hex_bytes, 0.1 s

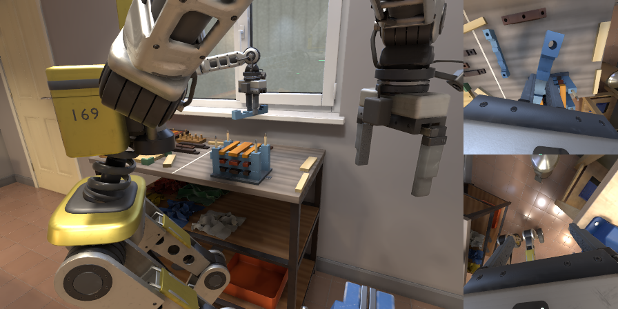R 235 171 389, 0 100 0, 21 0 -98, 110. L 75 197 1083, 0 100 0, 66 1 -75, 21. Base. Camera 402, -1 33 94, 100 4 0

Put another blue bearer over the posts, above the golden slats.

8008008008008008000007BD83C7CE8068048EDFF2800800800
